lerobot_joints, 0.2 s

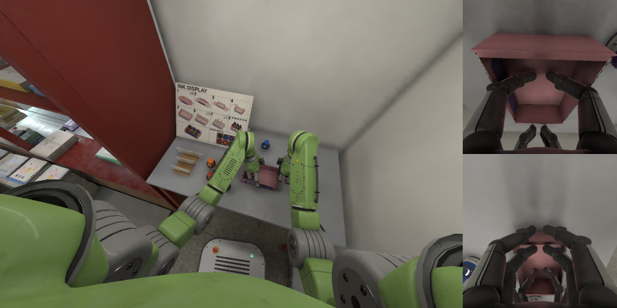R joints -2 -26 73 65 120 147 -49, 451 -186 65, 0 0 -100, -99 15 0, 8, tips 18 -12 147, 18 12 147, -18 12 147, -18 -12 147. L joints -25 1 41 66 155 126 -23, 468 -75 22, -5 -34 -94, 99 -15 0, 13, tips 21 16 144, 18 -13 145, -18 -65 146, -18 65 146. Torso joints 684. Base. Camera 101 9 720, 56 8 -82, 13 -99 0
{"right_j1.pos": -1.9, "right_j2.pos": -26.0, "right_j3.pos": 73.5, "right_j4.pos": 65.1, "right_j5.pos": 120.2, "right_j6.pos": 147.3, "right_j7.pos": -49.0, "right_grip.pos": 7, "right_thumb_x.pos": 18.4, "right_thumb_y.pos": -11.9, "right_thumb_z.pos": 146.8, "right_index_x.pos": 18.4, "right_index_y.pos": 12.5, "right_index_z.pos": 146.5, "right_middle_x.pos": -18.4, "right_middle_y.pos": 11.9, "right_middle_z.pos": 147.0, "right_ring_x.pos": -18.4, "right_ring_y.pos": -12.2, "right_ring_z.pos": 147.0, "left_j1.pos": -25.1, "left_j2.pos": 0.6, "left_j3.pos": 40.9, "left_j4.pos": 66.2, "left_j5.pos": 154.9, "left_j6.pos": 126.0, "left_j7.pos": -22.9, "left_grip.pos": 10, "left_thumb_x.pos": 20.5, "left_thumb_y.pos": 16.0, "left_thumb_z.pos": 144.3, "left_index_x.pos": 18.4, "left_index_y.pos": -13.0, "left_index_z.pos": 145.1, "left_middle_x.pos": -18.4, "left_middle_y.pos": -65.0, "left_middle_z.pos": 146.0, "left_ring_x.pos": -18.4, "left_ring_y.pos": 65.4, "left_ring_z.pos": 145.7, "t1.pos": 684.2, "forward.pos": 0.0, "left.pos": 0.0, "turn_left.pos": 0.0}

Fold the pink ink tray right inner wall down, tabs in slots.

{"right_j1.pos": -1.8, "right_j2.pos": -25.1, "right_j3.pos": 71.0, "right_j4.pos": 65.9, "right_j5.pos": 121.7, "right_j6.pos": 145.6, "right_j7.pos": -47.6, "right_grip.pos": 7, "right_thumb_x.pos": 18.3, "right_thumb_y.pos": -11.9, "right_thumb_z.pos": 147.1, "right_index_x.pos": 18.4, "right_index_y.pos": 12.2, "right_index_z.pos": 146.4, "right_middle_x.pos": -18.4, "right_middle_y.pos": 11.8, "right_middle_z.pos": 147.0, "right_ring_x.pos": -18.4, "right_ring_y.pos": -11.9, "right_ring_z.pos": 146.9, "left_j1.pos": -24.9, "left_j2.pos": 0.8, "left_j3.pos": 39.9, "left_j4.pos": 65.8, "left_j5.pos": 155.8, "left_j6.pos": 124.8, "left_j7.pos": -22.6, "left_grip.pos": 20, "left_thumb_x.pos": 23.5, "left_thumb_y.pos": 24.0, "left_thumb_z.pos": 145.3, "left_index_x.pos": 18.4, "left_index_y.pos": -15.8, "left_index_z.pos": 147.8, "left_middle_x.pos": -18.4, "left_middle_y.pos": -65.7, "left_middle_z.pos": 145.8, "left_ring_x.pos": -18.4, "left_ring_y.pos": 65.4, "left_ring_z.pos": 145.6, "t1.pos": 683.7, "forward.pos": 0.1, "left.pos": 0.0, "turn_left.pos": 0.0}
